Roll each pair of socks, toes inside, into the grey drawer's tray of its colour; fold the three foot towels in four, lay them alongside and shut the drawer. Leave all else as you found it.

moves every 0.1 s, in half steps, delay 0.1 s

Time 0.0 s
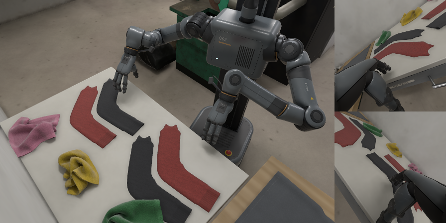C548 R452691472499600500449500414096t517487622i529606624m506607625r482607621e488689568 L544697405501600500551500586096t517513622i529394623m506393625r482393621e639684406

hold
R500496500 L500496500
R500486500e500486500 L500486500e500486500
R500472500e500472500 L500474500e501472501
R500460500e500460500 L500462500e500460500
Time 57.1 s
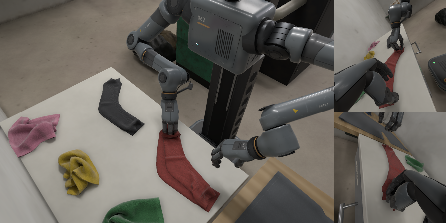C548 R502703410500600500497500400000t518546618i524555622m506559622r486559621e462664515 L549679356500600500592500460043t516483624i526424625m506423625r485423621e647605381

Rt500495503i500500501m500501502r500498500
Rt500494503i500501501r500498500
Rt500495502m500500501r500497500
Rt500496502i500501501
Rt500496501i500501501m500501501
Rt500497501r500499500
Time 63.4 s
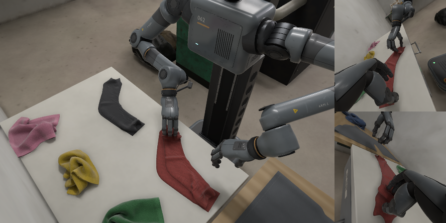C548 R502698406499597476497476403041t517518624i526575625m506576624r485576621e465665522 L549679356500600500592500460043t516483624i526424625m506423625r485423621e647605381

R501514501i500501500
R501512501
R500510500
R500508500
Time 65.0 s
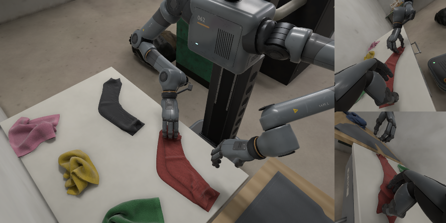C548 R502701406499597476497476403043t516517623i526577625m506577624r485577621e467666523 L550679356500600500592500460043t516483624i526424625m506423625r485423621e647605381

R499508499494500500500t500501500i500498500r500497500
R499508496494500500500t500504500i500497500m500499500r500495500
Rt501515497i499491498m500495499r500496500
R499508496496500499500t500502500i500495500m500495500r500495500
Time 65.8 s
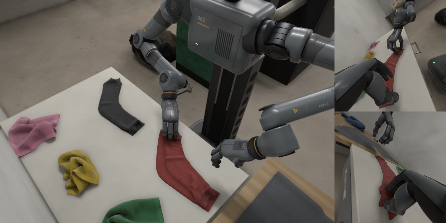C548 R502702404499595469497469405024t517529622i525568624m506570624r486568621e469668525 L550679356500600500592500460043t516483624i526424625m506423625r485423621e647605381

R499506496496502499500t500501500m500498500r500496500
R499506496496500499500t501511497i499492498m500496499r500495500
R499506496496500501500t500499500i500498500m500498500r500497500
R499504496496500501500t500500501i500497500m500495500r500496500
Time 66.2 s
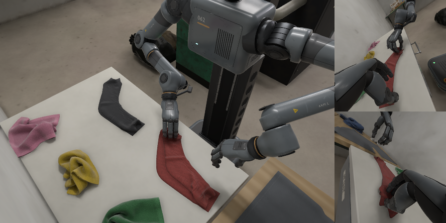C548 R502702404499594467497467406015t517533622i525563624m506566624r486563621e470668526 L550679356500600500592500460043t516483624i526424625m506423625r485423621e647605381

R500502497494500500500t500498502i500498501
R500504497m500495500
Rt500503499i500497499m500498499r500496500
R499504499t501514495i499491497m500494498r500495500
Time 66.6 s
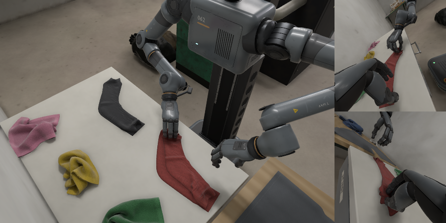C548 R502702403499593464497464407009t517535623i525560625m506561625r486559621e472669527 L550678356500600500592500460043t516483624i526424625m506423625r485423621e647605381

Rt500501500i500498500m500499500r500498500
Rt501509497i500494498m500497499r500497499
R500502500t500496501i500501500m500501500r500501499
Rt501511496i499493497m500496498r500498500
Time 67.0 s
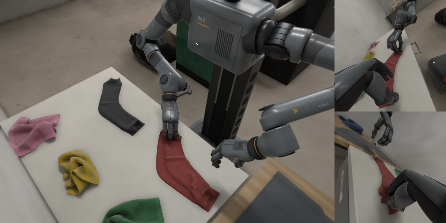C548 R502702403499593464497464407002t517539622i524557624m506559624r487556621e472669527 L550679356500600500592500460043t516483624i526424625m506423625r485423621e647605381

Rt503522490i499487494m500492497r500498500
Rt504529485i499482492m500490496
R499500499t505529484i498481491m500491496
hold
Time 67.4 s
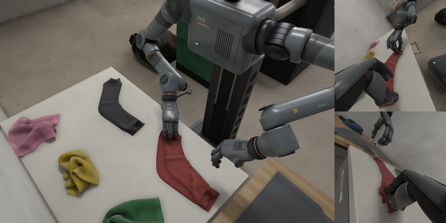C548 R502703402499593464497464407000t516547619i524555623m506556623r487554621e472669527 L550679356500600500592500460043t516483624i526424625m506423625r485423621e647605381

Ri499482492m500492497r500499500
R500502497i498481491m500491496r500498500
Rt506521488m500492497
hold
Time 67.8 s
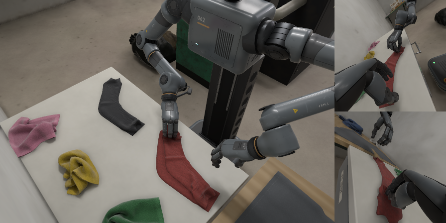C548 R502702402499593464497464407000t515550618i524554623m506554622r487553621e472669526 L550679356500600500592500460043t516483624i526424625m506423625r485423621e647605381

Rt501491506i500500502m500499502r500496500
Rt501492506r500496500
Rt501493505i500497501m500497501r500496500
Rt501498502i499493499m500496500
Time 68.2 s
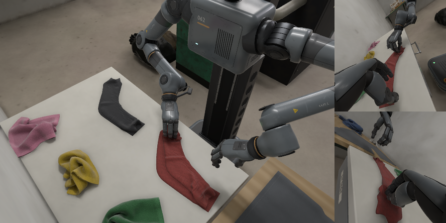C548 R502702402498593463497463407000t516547622i524556626m506553625r487549621e472669526 L550679356500600500592500460043t516483624i526424625m506423625r485423621e647605381

Rt501500501i499492498m500495500
Rt501504499m500498498
Rt503519492i499484494m500493496
Rt506532482i498476489m500489494
Rt507535478i498472486m500487493
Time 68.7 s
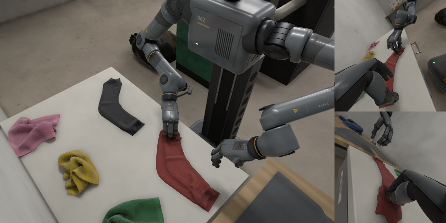C548 R502702402498593463497463407000t516548622i524554626m506552625r487548621e472669526 L550679356500600500592500460043t516483624i526424625m506423625r485423621e647605381

hold
hold
Rt508532480
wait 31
R500502500t507529482i498477488m500488493
R499498499t505517492i499485494m500492496r500502500
R500496497t503494500i500502499m500503498r499508500
R500496497t502491502m500501499r500505500
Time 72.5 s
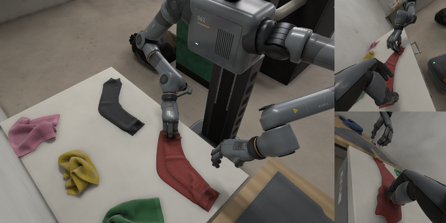C548 R502702402498593464497464407000t515550621i524553625m506552625r487548621e472669526 L550679356500600500592500460043t516483624i526424625m506423625r485423621e647605381

R500494497499500499500t501486502i501506498m500507499r499508500
R500492497t501491502i500501499m500503500r500503500
R500492497t500490501i501506500m500507500r499508500
R500494497t500491500i501508500m500508500r499509500
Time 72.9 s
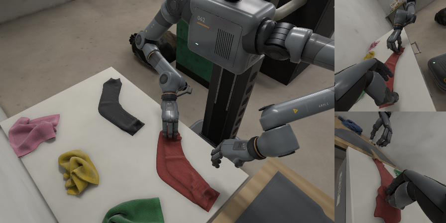C548 R502701401499593463497463407003t517538623i524557624m506557624r487556621e471669526 L549679356500600500592500460043t516483624i526424625m506423625r485423621e647605381

Rt500492500
R500498500i500505500
hold
hold
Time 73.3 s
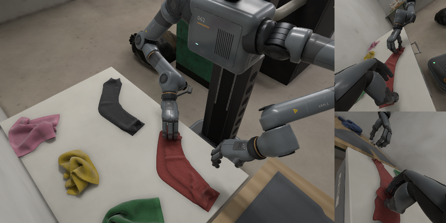C548 R502700401499593463497463407019t517530623i525565624m506565624r486565621e471669525 L549679356500600500592500460043t516483624i526424625m506423625r485423621e647605381

R500492500501500501500t500498500i500501500r500501500 L497502500500504500500t500501500i500499500m500499500r500499500
R500482500504500501500t500497500i500502500m500502500r500502500 L492502500500510500500t500502500i500498500m500498500r500498500
R499474501506500500500r500502500e476486485 L486504500500514500500
R500468503507500499500t500497500i500503500m500503500r500503500 L484504501500518500500t501502500i500498500m500498500r500498500
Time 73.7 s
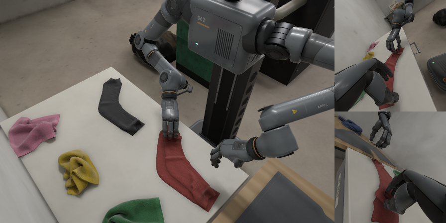C548 R502698401498593464497464407021t517528623i525566624m506566624r486566621e470669524 L549679356500600500590500457044t516483624i526423625m506423625r485423621e645604379

R499468501508500500500 L484504501500520500500e472498475
R499472501508500500500t500498500i500502500m500502500r500503500 L482504501500522500500t500502500i500498500m500498500r500498500e487544479
R497480503 L477506506500524500500t500502500
R493488504503498500500t500498500i500502500m500502500r500502500 L477506509500526500500t500502500i500498500m500498500r500498500
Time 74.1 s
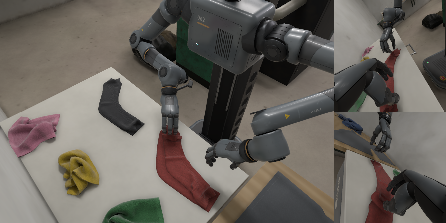C548 R502691402499595470497470405027t517525623i526569624m506568624r485569621e465665520 L545680356500600500583500444048t517485624i526421625m506421625r485421621e640605374

R479492510503496500500 L475506511499526499500t500502500
R462492519503494500500t500497500i500503500m500503500r500502500 L472506514499524499500t500502500i500498500m500498500r500498500
R446496526503490500500 L468506521499526499500t500502500i500498500m500498500r500498500
R438496531503486500500t500497500i500502500m500502500r500502500 L463506528499530499500t500502500i500498500m500498500r500498500
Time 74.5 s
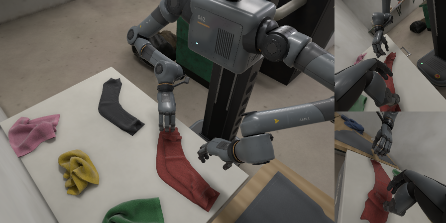C548 R498689404500596472500472404031t517523623i526571624m506571624r485571621e461660523 L540681358501600500571500429052t517488624i527419625m506419625r484419621e635617370

R428496536503486500500 L458506537499532499500t500503500i500497500m500498500r500497500
R421496540501486499500t500498500i500502500m500502500r500502500 L451506544496534499500m500498500
R418498543501484499500 L446506548496534499500t500503500i500497500m500497500r500497500
R415498543503482500500t500498500i500502500m500502500r500502500 L444508551496536499500
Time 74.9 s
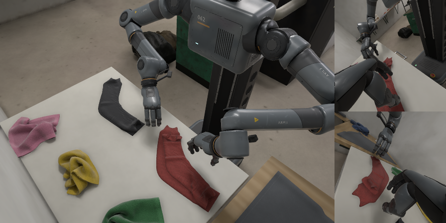C548 R483688412503596474510473404036t516521623i526573624m506573624r485573621e453643534 L531683366502600498551498414058t517490624i527416625m506416625r484416621e625628365

R417498541503484500500 L441510554496536499500t500503500i500497500m500497500r500497500
R422498538503486500500t500498500i500501500m500502500r500502500 L444510554496534499500
R432498534503488500500 L449508551497530500500t500504500i500497500m500497500r500497500
R442498527500490500500 L455508545497528500500
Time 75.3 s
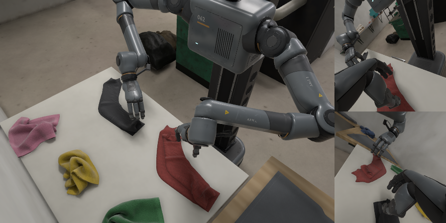C548 R466688421505597476522475406039t516519623i526575624m506575624r485575621e448618539 L518685377502600494527494404063t517493624i527413625m506413625r484413621e608637361

R452498523500492500500i500501500 L458508545497526500500t500503500i500497500m500497500r500497500
R459500521503492500500 L458510545496524501500
R473500516503494500500 L461510545496522501500t500502500m500498500
R487500507 L468510541497518500500
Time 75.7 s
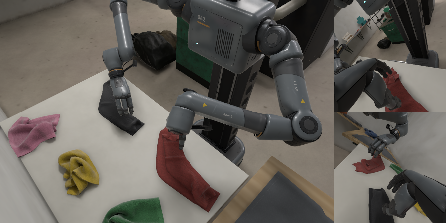C548 R455687426507597476529475408041t516518623i526575624m506576624r485576621e447605538 L508687387501600491507491401069t516496624i527410625m506410625r484410621e594642361

L477512534499512501500
R501500501 L487514527500506500500
L494516523500502500500
R501500501500498500500 L497518520
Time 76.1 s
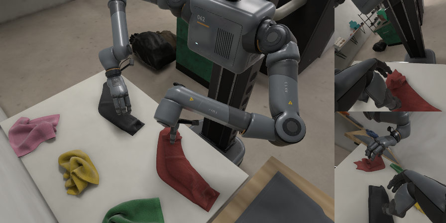C548 R453687427507597477530475408041t516518623i526576624m506576624r485576621e447605538 L503690395500599490497490401071t516497624i528410625m506409625r484410621e585644362

L501522518
R500500500500500500500 L501522518
L501520516
L503518511
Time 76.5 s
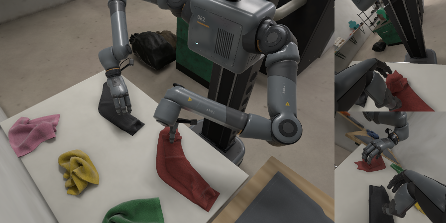C548 R453687427508597477530476408041t516518623i526576624m506576624r485576621e447605538 L503694399500599490497490401071t516497624i528410625m506409625r484410621e585647364

L501512507
hold
L500500500
hold
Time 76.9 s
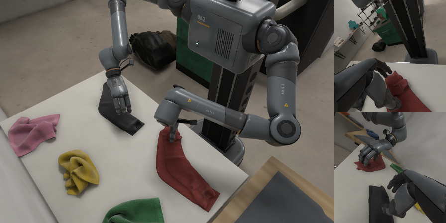C548 R453687427508597477530476408041t516518623i526576624m506576624r485576621e447605538 L503697401500599490497490401071t516497624i528410625m506409625r484410621e585648364

hold
L501506501t500499500i500501500m500501500
L501516504t501493500i500504500m500502500r500501500
L500522506t500499500i500501500m500501500
L501524507t501490500i500506500m500504500r500502500
L501522507t500501500i500499500m500501500
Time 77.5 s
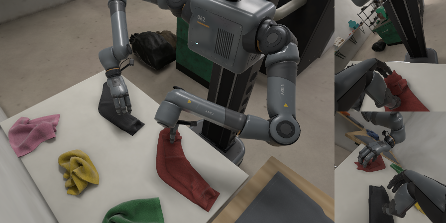C548 R453687427508597477530476408041t516518623i526576624m506576624r485576621e447605538 L503700401500599490497490401066t517494624i527412625m506411625r484410621e585649365

L500518506i500499500m500501500
L500510503i500498500
hold
hold
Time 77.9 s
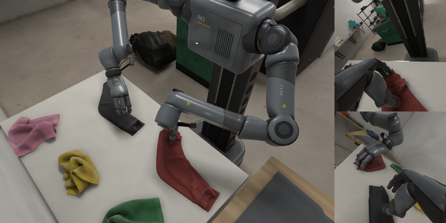C548 R453687427508597477530476408041t516518623i526576624m506576624r485576621e447605538 L503703403500600490497490401065t517494624i527413625m506413624r484411621e585651366

L501504499499500501500i500501500m500501500
L501504496t500499500r501506500
L500504494497500500500t500493500i500504500m500502500r501507500
L500504494496500499500t500496500i500505500m500505500r500503500
L500504494t500496500r500503499
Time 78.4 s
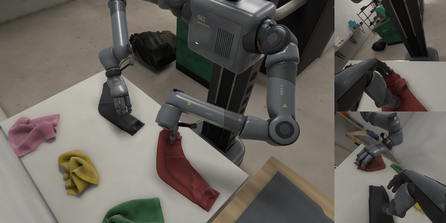C548 R453687427508597477530476408041t516518623i526576624m506576624r485576621e447605538 L503703402499599490497490401063t517493624i527413625m506414624r484416621e585650366

L500504492496500501500t500497499i499505500m500505500r500504499
L500504492i500505500m500504500r500504500
L501504493496500499500t500496500i499505500m500505500r500504500
L501504493496500499500t500496500i500505500r500503500
